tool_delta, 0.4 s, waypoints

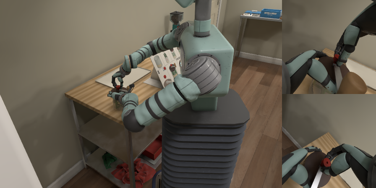R -159 633 1106, -1 100 1, -82 -1 57, 23, tips 12 20 105, 20 57 105, 6 56 105. L -160 675 1099, 7 37 93, 100 1 -7, 81, tips 12 17 99, 18 -92 102, 4 -91 104. Base. Camera 779, -2 53 85, 100 4 0

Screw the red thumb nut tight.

R500500501501500456509t500496500i500505500m500506500 L499500501500500499500t500494502i498513504m500509501 B500500500
